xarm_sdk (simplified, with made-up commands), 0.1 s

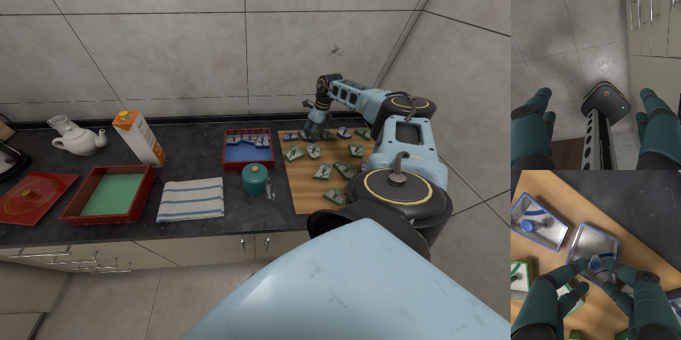R 410 -644 794, 0 0 -100, -2 -100 0, 18, tips 19 -17 131, 19 17 131, -19 17 131, -19 -17 131. L 289 405 940, 0 0 -100, 67 -74 0, 112, tips 19 66 131, 19 -66 131, -19 -66 131, -19 66 131. Base. Head -40 52. Camera 110 -49 1299, 47 -40 -78, -64 -77 0
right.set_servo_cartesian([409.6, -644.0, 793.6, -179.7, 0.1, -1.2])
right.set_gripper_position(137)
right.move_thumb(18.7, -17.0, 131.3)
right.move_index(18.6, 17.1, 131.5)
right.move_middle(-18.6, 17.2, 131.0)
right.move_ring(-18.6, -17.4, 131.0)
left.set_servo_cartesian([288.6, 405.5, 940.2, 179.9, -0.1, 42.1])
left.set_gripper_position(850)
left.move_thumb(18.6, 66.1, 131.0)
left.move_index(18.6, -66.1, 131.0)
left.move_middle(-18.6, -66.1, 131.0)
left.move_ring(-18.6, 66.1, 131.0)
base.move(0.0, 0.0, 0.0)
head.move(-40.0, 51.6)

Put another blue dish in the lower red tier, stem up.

right.set_gripper_position(85)
right.move_thumb(18.7, -15.0, 131.3)
right.move_index(18.6, 13.6, 131.4)
right.move_middle(-18.6, 15.2, 131.0)
right.move_ring(-18.6, -15.4, 131.0)
left.set_servo_cartesian([288.5, 405.5, 940.2, 179.9, -0.1, 42.1])
